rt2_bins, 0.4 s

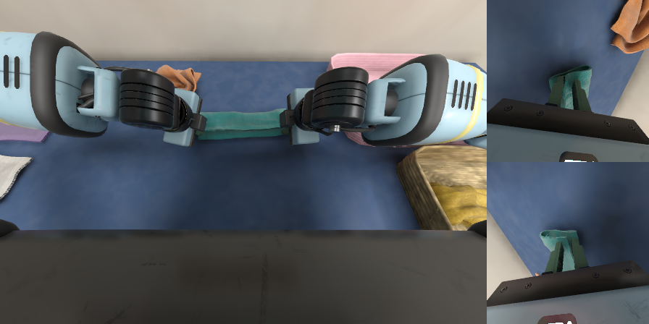R 518 -117 32, 52 11 -85, -85 -7 -53, 18. L 515 120 31, 52 -10 -85, 82 -23 53, 19. Base. Head 0 61. Camera 214 0 376, 48 0 -88, 0 -100 0

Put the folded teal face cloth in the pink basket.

0 116 128 132 119 146 147 206 114 127 131 135 147 109 205 128 128 128 128 128
